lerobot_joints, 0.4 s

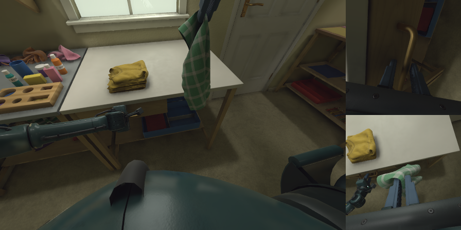R joints 119 44 -79 103 -89 101 58, 481 -193 1143, 50 -1 -87, -1 -100 1, 9. L joints 71 28 -103 91 22 -60 0, 583 106 719, 71 -1 -70, -70 1 -71, 28. Torso joints 299. Base. Head -14 48. Camera 105 -19 1224, 64 -16 -75, -24 -97 0
{"right_j1.pos": 118.8, "right_j2.pos": 44.2, "right_j3.pos": -78.9, "right_j4.pos": 102.5, "right_j5.pos": -88.9, "right_j6.pos": 100.9, "right_j7.pos": 58.4, "right_grip.pos": 8, "left_j1.pos": 71.4, "left_j2.pos": 28.3, "left_j3.pos": -103.5, "left_j4.pos": 91.4, "left_j5.pos": 22.3, "left_j6.pos": -59.8, "left_j7.pos": 0.2, "left_grip.pos": 25, "t1.pos": 298.9, "forward.pos": 0.0, "left.pos": 0.0, "turn_left.pos": 0.0, "pan.pos": -13.8, "tilt.pos": 48.5}

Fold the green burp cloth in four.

{"right_j1.pos": 118.8, "right_j2.pos": 44.2, "right_j3.pos": -78.9, "right_j4.pos": 102.6, "right_j5.pos": -88.9, "right_j6.pos": 100.9, "right_j7.pos": 58.5, "right_grip.pos": 6, "left_j1.pos": 72.0, "left_j2.pos": 29.8, "left_j3.pos": -103.2, "left_j4.pos": 95.5, "left_j5.pos": 22.3, "left_j6.pos": -62.2, "left_j7.pos": 0.8, "left_grip.pos": 25, "t1.pos": 298.9, "forward.pos": 0.2, "left.pos": 0.0, "turn_left.pos": 0.0, "pan.pos": -13.8, "tilt.pos": 48.5}
